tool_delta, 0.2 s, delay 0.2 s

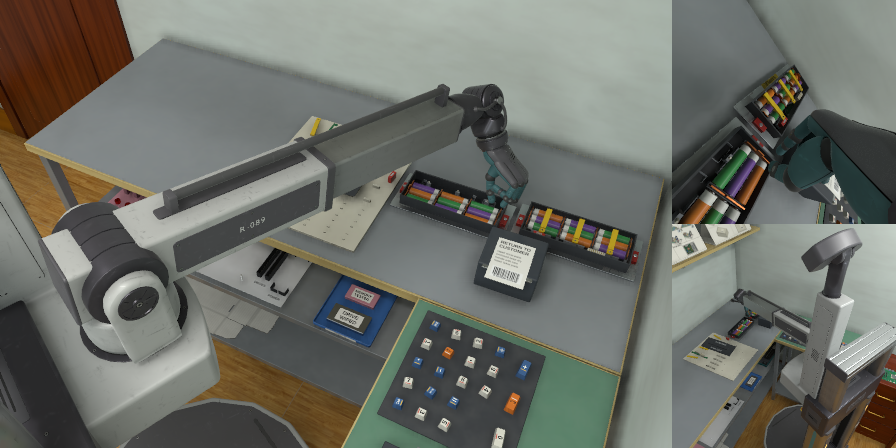R 332 946 939, -24 96 -16, 88 14 -46, 0, tips 20 36 123, 20 62 123, 6 36 87, -9 31 79, -18 32 70. Base. Camera 1030, -2 73 68, 100 2 0

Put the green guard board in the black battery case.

R533443495491501474520t496483499i495514500m500500500r500500499l501500500 B500500500
